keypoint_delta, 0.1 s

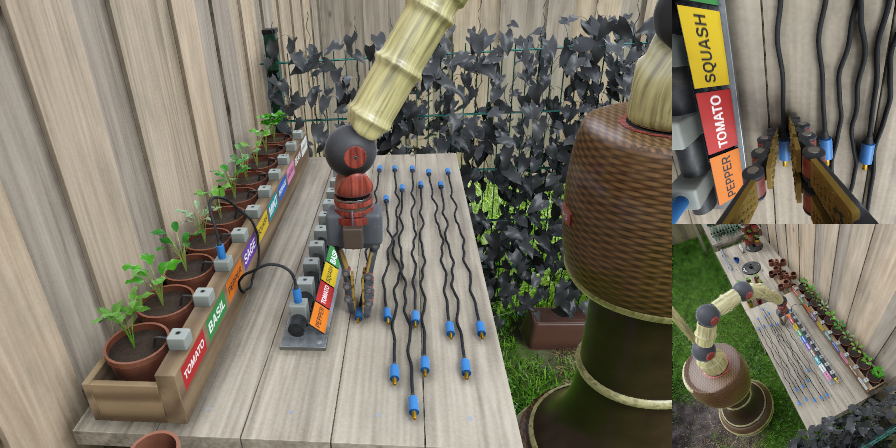R 0 558 786, -1 100 -7, 99 0 -11, 12. Base. Camera 579, -3 45 89, 100 7 0

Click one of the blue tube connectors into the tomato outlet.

R500498499511500499488500502 B500500500
